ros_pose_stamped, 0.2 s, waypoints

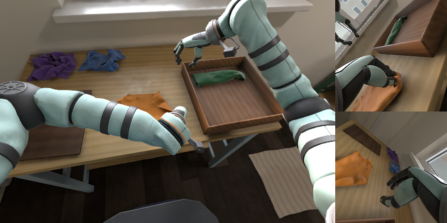R 590 -165 162, 6 11 -99, 46 88 12, 28, tips 13 19 104, 18 60 106, 3 60 105. L 433 -122 34, 13 -6 -99, -90 42 -14, 0, tips 13 -35 105, 20 -42 105, 4 -38 105. Base. Camera 200 -17 491, 53 -14 -84, -18 -98 5
right_pose: {position: {x: 0.5895, y: -0.1647, z: 0.1616}, orientation: {x: 0.240, y: 0.969, z: 0.061, w: 0.015}}
right_gripper: {position: 0.0280}
right_thumb: {thumb_x: 0.0128, thumb_y: 0.0191, thumb_z: 0.1041}
right_index: {index_x: 0.0176, index_y: 0.0598, index_z: 0.1057}
right_middle: {middle_x: 0.0033, middle_y: 0.0595, middle_z: 0.1049}
left_pose: {position: {x: 0.4334, y: -0.1224, z: 0.0340}, orientation: {x: -0.535, y: 0.842, z: -0.060, w: 0.036}}
left_gripper: {position: 0.0000}
left_thumb: {thumb_x: 0.0127, thumb_y: -0.0354, thumb_z: 0.1052}
left_index: {index_x: 0.0197, index_y: -0.0418, index_z: 0.1055}
left_middle: {middle_x: 0.0043, middle_y: -0.0385, middle_z: 0.1050}
base: {forward: 0.0000, left: 0.0000, turn_left: 0.000}

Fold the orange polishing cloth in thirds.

right_pose: {position: {x: 0.5893, y: -0.1274, z: 0.1432}, orientation: {x: 0.218, y: 0.974, z: 0.052, w: 0.013}}
right_gripper: {position: 0.0281}
right_thumb: {thumb_x: 0.0129, thumb_y: 0.0188, thumb_z: 0.1041}
right_index: {index_x: 0.0177, index_y: 0.0597, index_z: 0.1058}
right_middle: {middle_x: 0.0032, middle_y: 0.0592, middle_z: 0.1043}
left_pose: {position: {x: 0.4329, y: -0.1232, z: 0.0345}, orientation: {x: -0.535, y: 0.842, z: -0.060, w: 0.036}}
left_gripper: {position: 0.0004}
left_thumb: {thumb_x: 0.0140, thumb_y: -0.0497, thumb_z: 0.0997}
left_index: {index_x: 0.0170, index_y: -0.0323, index_z: 0.1017}
left_middle: {middle_x: 0.0043, middle_y: -0.0340, middle_z: 0.1025}
base: {forward: 0.0000, left: -0.0001, turn_left: 0.000}
